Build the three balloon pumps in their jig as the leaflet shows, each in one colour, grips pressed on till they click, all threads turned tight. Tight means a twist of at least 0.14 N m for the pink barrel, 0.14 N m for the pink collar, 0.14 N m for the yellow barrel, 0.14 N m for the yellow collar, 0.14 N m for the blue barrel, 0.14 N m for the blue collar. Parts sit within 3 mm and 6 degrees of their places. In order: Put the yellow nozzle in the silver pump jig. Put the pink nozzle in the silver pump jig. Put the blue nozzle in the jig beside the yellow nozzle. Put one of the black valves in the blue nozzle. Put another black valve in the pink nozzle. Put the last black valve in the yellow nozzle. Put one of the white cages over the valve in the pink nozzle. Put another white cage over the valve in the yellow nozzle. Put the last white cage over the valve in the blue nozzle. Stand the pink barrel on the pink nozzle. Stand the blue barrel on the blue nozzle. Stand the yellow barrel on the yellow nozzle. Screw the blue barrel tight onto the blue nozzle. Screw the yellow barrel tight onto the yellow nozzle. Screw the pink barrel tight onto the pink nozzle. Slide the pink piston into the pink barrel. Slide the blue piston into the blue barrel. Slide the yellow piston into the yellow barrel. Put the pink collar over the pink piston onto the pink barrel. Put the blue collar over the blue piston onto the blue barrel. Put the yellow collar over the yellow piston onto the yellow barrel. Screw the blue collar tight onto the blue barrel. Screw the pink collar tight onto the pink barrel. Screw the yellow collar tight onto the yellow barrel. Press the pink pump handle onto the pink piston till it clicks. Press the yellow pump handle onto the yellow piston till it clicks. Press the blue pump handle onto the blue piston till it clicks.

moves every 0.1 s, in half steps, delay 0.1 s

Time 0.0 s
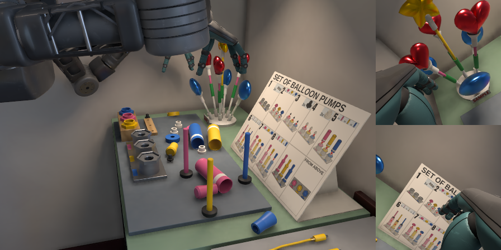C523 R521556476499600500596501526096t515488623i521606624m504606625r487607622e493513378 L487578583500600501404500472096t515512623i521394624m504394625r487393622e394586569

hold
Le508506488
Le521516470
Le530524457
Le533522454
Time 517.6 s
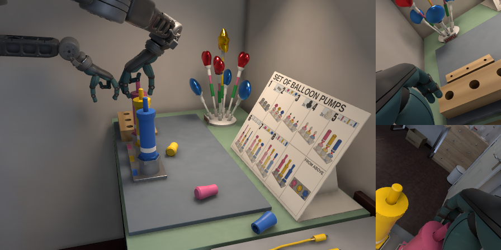C523 R459581507499600500404499471052t515513624i524580625m506580626r490540566e456506439 L417601558500600500410500457061t515491625i523416626m506415626r490460566e310535523

Rt500504500i500495500m500494500
Rt500501500i499499500m500499500
R500502500t501509499i499497500m500497499r500500499
Rt501516498i499494499m500494498r500500497
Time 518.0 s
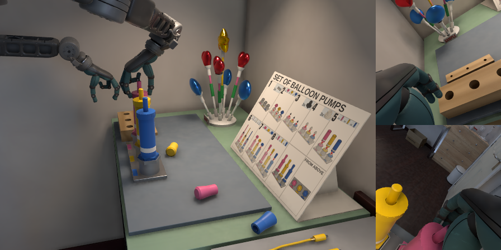C523 R459581507499600500404499471047t515514625i524577626m506576626r490540566e456506439 L417601558500600500410500457061t515491625i523416626m506415626r490460566e310535523

R500502500500502500500t501520496i499491498m500491497
R500500500500520500500i499490498r500500497
R500500500500542500500t502520496i499489498m500489497r500500497
R500502500500572500500e537514424
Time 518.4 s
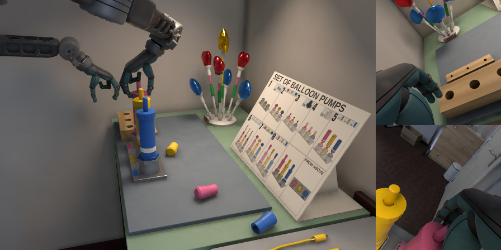C523 R459581508499600500402499480045t514517624i524577625m506576625r490541562e456507438 L417601558500600500410500457061t515491625i523416626m506415626r490460566e310535523

R500502500500594500500r500500497
R501502498502608501500
R501502498502610501500r500501497e530518383
R500502500504606502500
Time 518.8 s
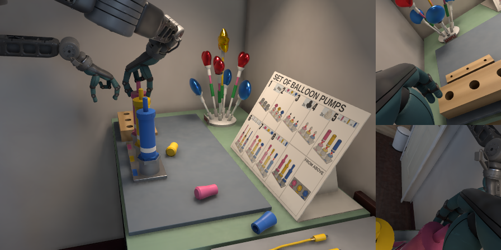C523 R459582507500600500415500552044t515517624i524577625m506576625r490541558e465511414 L417601558500600500410500457061t515491625i523416626m506415626r490460566e310535523

R499502502504600502500
R499502502504590502500r500501499
R497502501504576502500e511488454
R499500502504550502500
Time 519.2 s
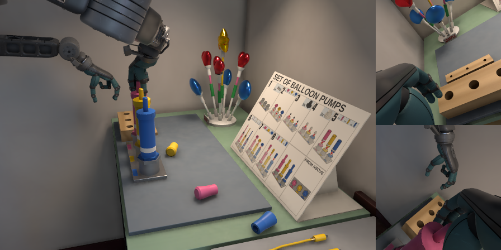C523 R460582507500600500462500592044t515516624i524576625m506575625r490542556e468510400 L417601558500600500410500457061t515491625i523416626m506415626r490460566e310535523

hold
R498500504
hold
hold
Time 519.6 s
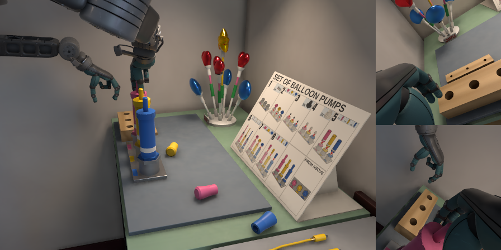C523 R460582507500600501471500596044t515516624i524576625m506575625r490542556e468510399 L417601558500600500410500457061t515491625i523416626m506415626r490460566e310535523

R499500502502498501500t501513498i499493499m500493498
R499500502500494500500t500503500i500498500m500498500
R499500502500482500500t500499500i500502500m500502500
R499500502500466500500t500497500i500504500m500504500
R502500501500444500500t500495500i500507500m500508500r500500501
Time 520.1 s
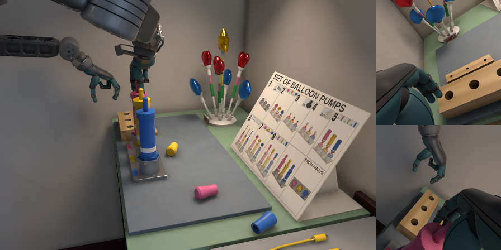C523 R459582508500600500466500594047t515514624i524577625m506576626r490542556e468509400 L417601558500600500410500457061t515491625i523416626m506415626r490460566e310535523

R500500500500426500500t500495500m500507500r500499505
R500500500500412500500i500503500m500504500r500499505
R500500500500400500500t500499500r500499506
R500500500500390500500t500501500r500499505
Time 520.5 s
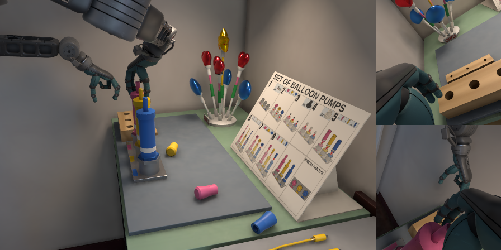C523 R459582508500600500426500568059t515510624i524584625m506584626r490541560e466511409 L417601558500600500410500457061t515491625i523416626m506415626r490460566e310535523

R499498502498388499500e466476621
R499498502499396497500
R502498501499412497500r500500501
R502500496498438499500
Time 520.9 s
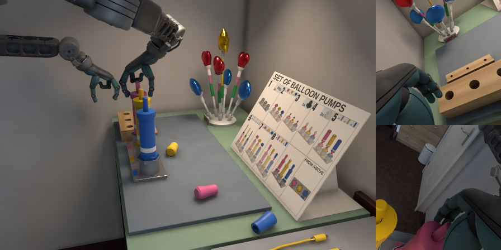C523 R459582508499600501400499500058t515510624i524584625m506584626r490540565e460508431 L417601558500600500410500457061t515491625i523416626m506415626r490460566e310535523

R501500498496468498500
R503502499
R503502499499498497500
hold
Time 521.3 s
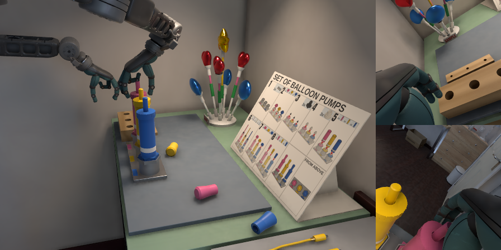C523 R459581508498600500404498471058t515510624i524584625m506584626r490540566e455506440 L417601558500600500410500457061t515491625i523416626m506415626r490460566e310535523

hold
Rt500505500i500495500m500495500
hold
Rt500505500i500495500m500495500
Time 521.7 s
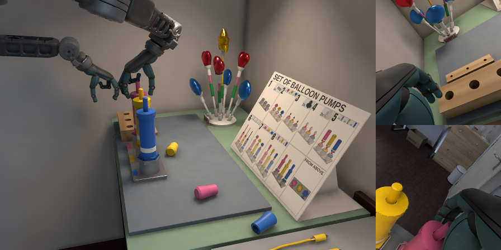C523 R459582508499600500404499471053t515513624i524581625m506581626r490540566e455506440 L417601558500600500410500457061t515491625i523416626m506415626r490460566e310535523

Rt500504500i500495500m500494500
Rt500504500i499500500m500494500
Rt501500500i499500500m500499499
Rt501507500i499497500m500498499r500500499
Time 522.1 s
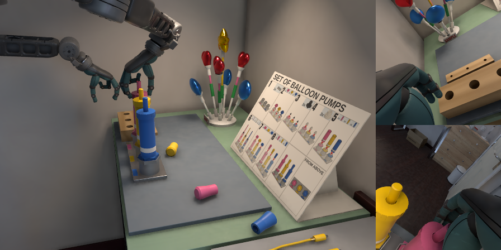C523 R459582508499600500404499471047t515515624i524578625m506576626r490540566e455506440 L417601558500600500410500457061t515491625i523416626m506415626r490460566e310535523

Rt501515498i500492499m500494498r500500497
R500500500500502500500t501520497i499490499m500491498
R500500500500518500500r500500497
R499500502500540500500t501520496i499488498m500489497r500500497e523504462
R502502501502570501500
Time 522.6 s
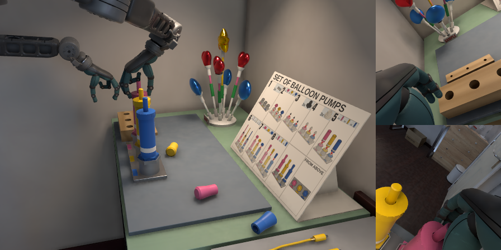C523 R459582508499600500403499475045t515517624i524578625m506576625r490540563e456506439 L417601558500600500410500457061t515491625i523416626m506415626r490460566e310535523

R502502501502596501500r500500497
R501502498502612501500t502520496e543522376
R499502497502614501500t503520496r500501497
R498500499503600504500
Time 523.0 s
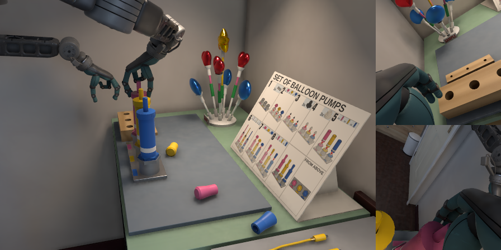C523 R459582508500600500406500534044t514517624i524577625m506576625r490541559e464510421 L417601558500600500410500457061t515491625i523416626m506415626r490460566e310535523

R497500501503580504500e515502427
R498500504504546502500r500501499
R499500502502518501500
R499500502502504501500
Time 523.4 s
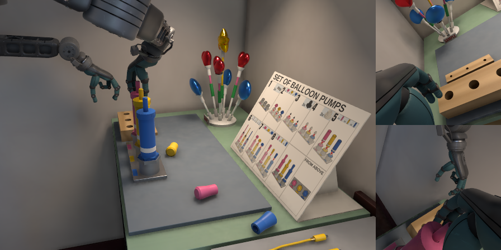C523 R460582508500600500440500580044t515517624i524577625m506575625r490542557e468510405 L417601558500600500410500457061t515491625i523416626m506415626r490460566e310535523

Rm500491498r500501499
hold
R499500502502506501500
R499502502502522501500
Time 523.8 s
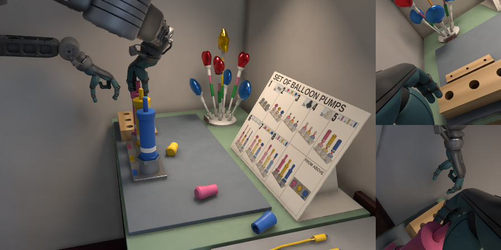C523 R460582508500600500440500580044t515517624i524577625m506575625r490543556e468510405 L417601558500600500410500457061t515491625i523416626m506415626r490460566e310535523

R500502500502534501500
R500502500502538501500
R499500502502536501500e506490483
R499500502502530501500
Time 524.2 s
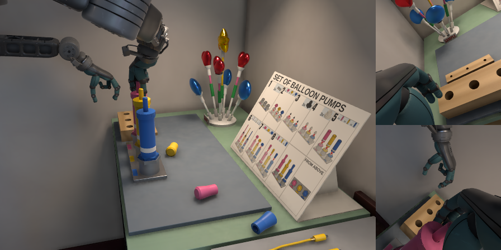C523 R460582508501600500457500590044t515517624i524577625m506575625r490543556e468509401 L417601558500600500410500457061t515491625i523416626m506415626r490460566e310535523

R499500502502520501500
hold
hold
R499500502502500501500
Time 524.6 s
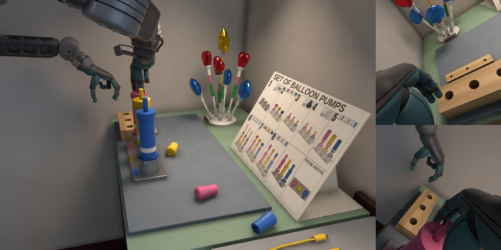C523 R460582508501600500471500596044t514517624i524577625m506575626r490543556e469508400 L417601558500600500410500457061t515491625i523416626m506415626r490460566e310535523

hold
Rt503516497i498491499m500492498
R499500502502498501500t501506499i499497499m500497499
R499500502502494501500t500499500i500501500m500501500
R499500502502482501500t500498500i501503500m500503500
R502500501500468500500t500496500i500505500m500505500
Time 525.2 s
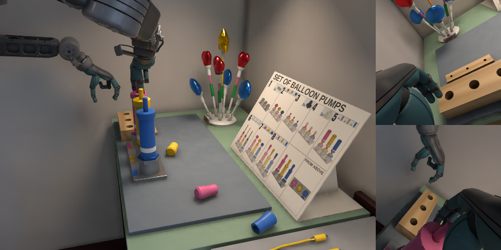C523 R460582508500600500469500595046t515515624i524577625m506576626r490543556e469508400 L417601558500600500410500457061t515491625i523416626m506415626r490460566e310535523

R502500501500446500500t500494500i500507500m500508500r500498504
R500500500500428500500t500496500i499504500m500506500r500497506
R500500500500414500500m500503500r500497507
R500500500498402499500i500499500r500499506
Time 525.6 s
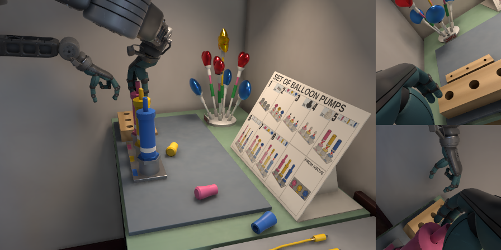C523 R460582508500600500439499579059t515510624i524584625m506583626r490541559e468510406 L417601558500600500410500457061t515491625i523416626m506415626r490460566e310535523

R500500500498392499500i500499500e474488608
R499498502500388500500t500501500
R500500500499394497500r500500501
R500500500499410497500
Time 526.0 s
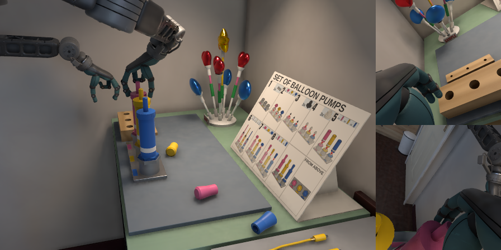C523 R459582508498600501400498510059t515510624i524583625m506584626r490540565e460508431 L417601558500600500410500457061t515491625i523416626m506415626r490460566e310535523

R503500499499434497500
R503500499498466499500
hold
hold
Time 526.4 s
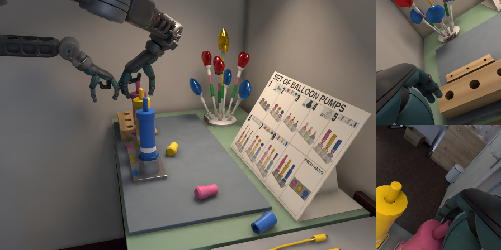C523 R459582508498600501404498471058t515510624i524583625m506584626r490540566e455506440 L417601558500600500410500457061t515491625i523416626m506415626r490460566e310535523

R501500498499500497500
hold
hold
R502500501t500504500i500496500m500496500
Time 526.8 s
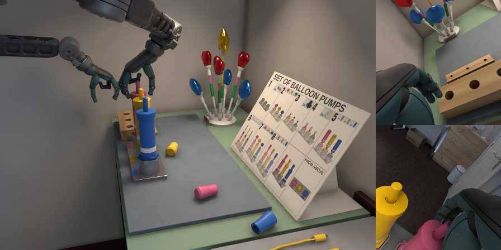C523 R459582508499600500404499471058t515510624i524583625m506584626r490540566e456506440 L417601558500600500410500457061t515491625i523416626m506415626r490460566e310535523

Rt500505500i500495500m500495500
Rt500505500i500495500m500495500
Rt500504500i500495500m500494500
Rt500504500i500499500m500494500
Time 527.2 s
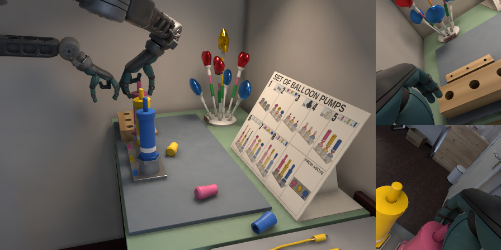C523 R459582508499600500404499471049t515515624i524579625m506579626r490540566e455506440 L417601558500600500410500457061t515491625i523416626m506415626r490460566e310535523

Rt500499500i500501500m500494500
Rt501506500i499497500m500498499
Rt501514498i499493499m500495498r500501498
Rt501522496i499490498m500492497r500500497
R500500500500512500500t501519496r500500497
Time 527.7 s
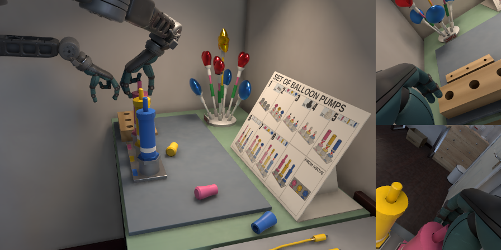C523 R459582508499600500404499471046t515516624i523578625m506576626r490540565e455506440 L417601558500600500410500457061t515491625i523416626m506415626r490460566e310535523

R500500500500528500500t501520496i499489498m500490497r500500497
R500500500500538500500i499489499r500500497
R500500500502540501500r500500497
R499500502502540501500
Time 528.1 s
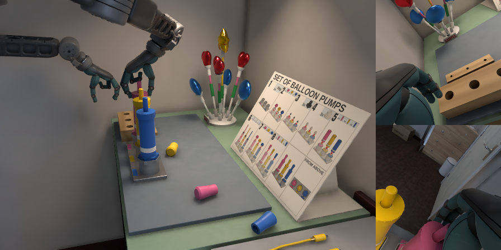C523 R459582508500600500401500487045t514517624i524577625m507576625r490540561e458507436 L417601558500600500410500457061t515491625i523416626m506415626r490460566e310535523

R500500500501540503500t503519497r500501497
R500500500499540502500
R500500500500540500500
R500500500502532501500t506520496r500501499
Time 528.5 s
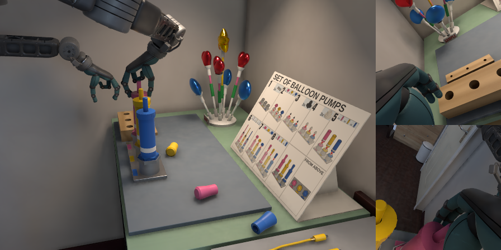C523 R459582508499600500402499518045t512517624i524577625m507576625r490541557e462510425 L417601558500600500410500457061t515491625i523416626m506415626r490460566e310535523

R500500500502522501500
R499500502502516501500
R499500502500514500500t508520496r500501499
R500500500500514500500
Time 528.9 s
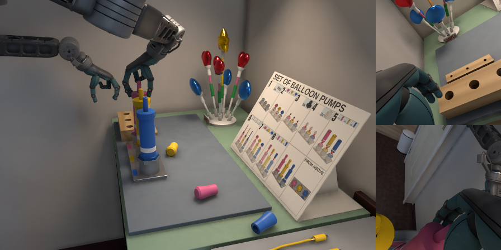C523 R459582508500600501405499531045t512517624i525577625m507576625r490542557e463511421 L417601558500600500410500457061t515491625i523416626m506415626r490460566e310535523

R500500500500514500500
R500500500502514501500
R500500500500496500500
Rt509520496m499490497
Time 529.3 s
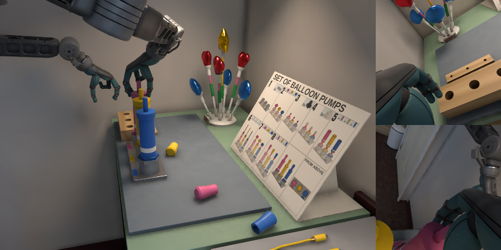C523 R459582508500600500408500539044t512517624i525577625m507576625r490543556e463512418 L417601558500600500410500457061t515491625i523416626m506415626r490460566e310535523

hold
hold
hold
Rt503511499i499494499m500495499
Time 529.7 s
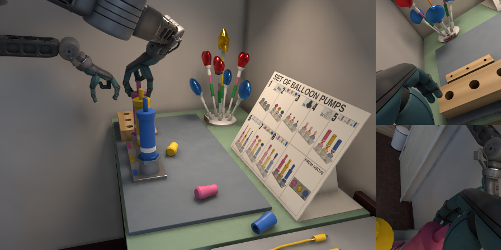C523 R459582508500600500406500535044t515517624i525577626m506575625r490543556e463512420 L417601558500600500410500457061t515491625i523416626m506415626r490460566e310535523

Rt500501500i500499500m500499500
Rt500498500i500502500m500502500
Rt501496500i500504500m500504500
Rt501493500i499508500m500508500r500499502
Rm500507500r500499505
Rt500497500i499503500r500497506
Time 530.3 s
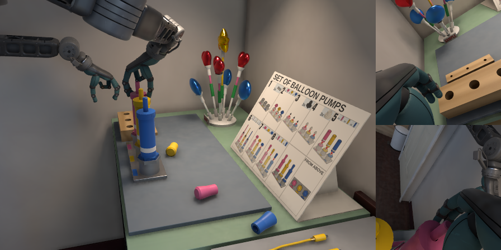C523 R459582508500600500407500536054t515512624i525582626m506580625r490543556e463512420 L417601558500600500410500457061t515491625i523416626m506415626r490460566e310535523

Rr500498506
R500490500r500499505
R500470500i500499500
R500452500
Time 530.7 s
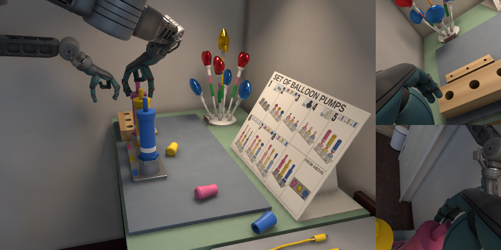C523 R459581508500600500407500536061t515509624i524585626m506584625r490540565e464511419 L417601558500600500410500457061t515491625i523416626m506415626r490460566e310535523

R500442500r500500501
R500444500
R500454500
R500470500e510482498
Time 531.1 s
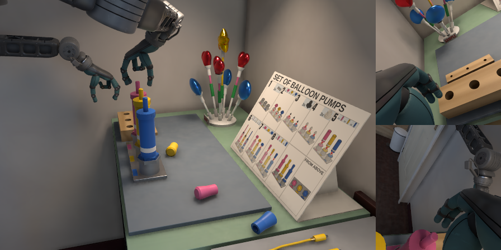C523 R459571508500600500407500536061t515509624i524584626m506584625r490540566e466508417 L417601558500600500410500457061t515491625i523416626m506415626r490460566e310535523

R500486500
hold
hold
hold
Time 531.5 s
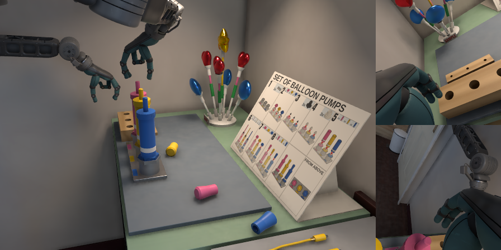C523 R459567508500600500407500536061t515509624i524584626m506584625r490540566e467506417 L417601558500600500410500457061t515491625i523416626m506415626r490460566e310535523

R501500494500496500500
R502498477500484500500e499508493
R505496453499468497500e495518482
R509494431499454497500e494528475
R514492420500446500500e493530470
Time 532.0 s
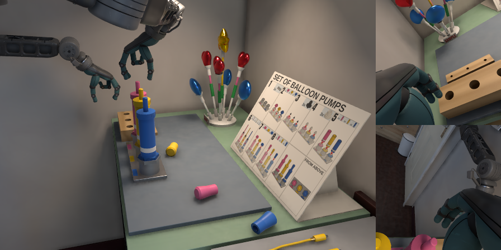C523 R460566504500600500403500525061t515509624i524584626m506584625r490540566e467507415 L417601558500600500410500457061t515491625i523416626m506415626r490460566e310535523

R520492418499448502500e493528470
R518490431497458501500e492522476
R513494451497472501500e494516484
R505496476497486501500
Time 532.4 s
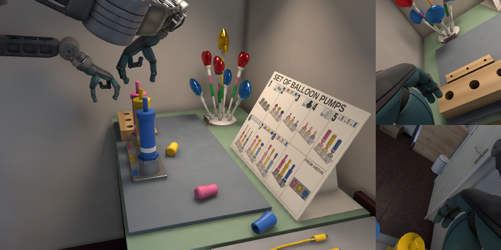C523 R463564487500600501401500489061t515509624i524584626m506584625r490540566e465514408 L417601558500600500410500457061t515491625i523416626m506415626r490460566e310535523

hold
hold
R501500503500500500500
hold
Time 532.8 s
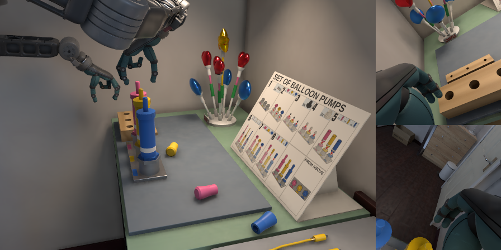C523 R463564485499600500401499485061t515509624i524584626m506584625r490540566e465514408 L417601558500600500410500457061t515491625i523416626m506415626r490460566e310535523

R500508500
R500524500e502496501
R500542500e504494502
R502550501e499500506
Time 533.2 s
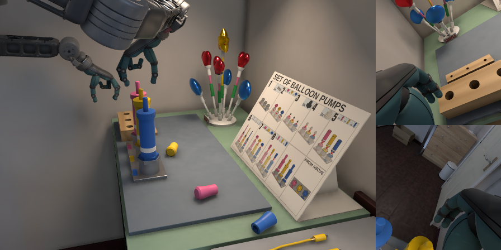C523 R463566485499600500401499485061t515509624i524584626m506584625r490540566e465514408 L417601558500600500410500457061t515491625i523416626m506415626r490460566e310535523

R500550500
R497546501
R500538500
R502528501
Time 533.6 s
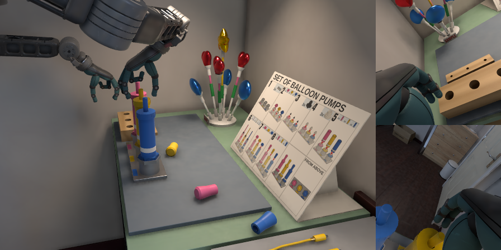C523 R463576485499600500401499485061t515509624i524584626m506584625r490540566e464515410 L417601558500600500410500457061t515491625i523416626m506415626r490460566e310535523

R502520501
hold
hold
hold
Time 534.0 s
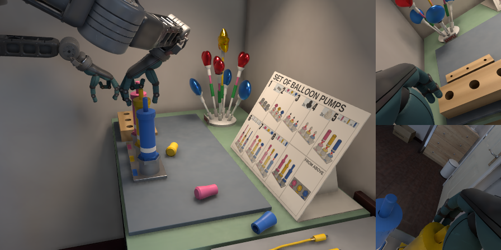C523 R464581485499600500401499485061t515509624i524584626m506584625r490540566e463516410 L417601558500600500410500457061t515491625i523416626m506415626r490460566e310535523

Rt500506500i500496500m500495500
hold
Ri500495500m500495500
Rt500504500i500495500m500495500
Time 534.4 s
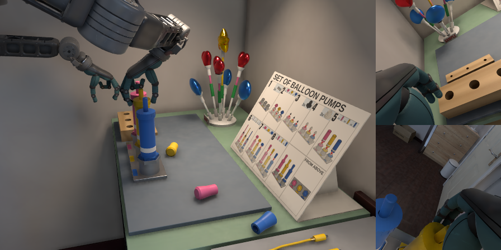C523 R464581485499600500401499485051t515514624i524580626m506580625r490540566e463516410 L417601558500600500410500457061t515491625i523416626m506415626r490460566e310535523

Rt500504500i500495500m500495500
Rt500499500i500494500m500495500
Rt500505500i500497500m500498500
Rt501513499i499495499m500496499r500501498
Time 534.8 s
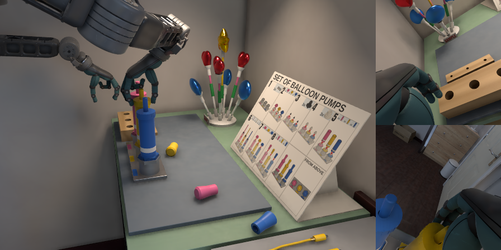C523 R464581485499600500401499485047t515513624i524576626m506576625r490540566e463516410 L417601558500600500410500457061t515491625i523416626m506415626r490460566e310535523

Rt502522497i499493499m500494498r500500497
Ri499492498m500492497r500500497
R500500500499506502500t501521496i499488498m500489497r500500497
R500500500501524503500r500500497
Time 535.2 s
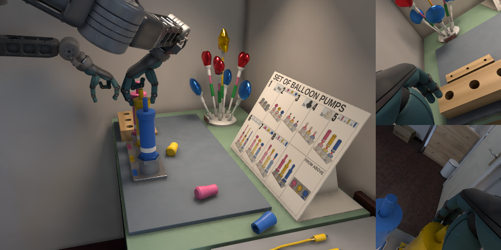C523 R464581485499600500401499485045t515516625i524577625m507576625r490540563e463516410 L417601558500600500410500457061t515491625i523416626m506415626r490460566e310535523

R500500500502550501500r500500497
R498502499500580500500t502520496r500500497
R498502499500600500500e489526404
R500502500502610501500t503521496r500501497
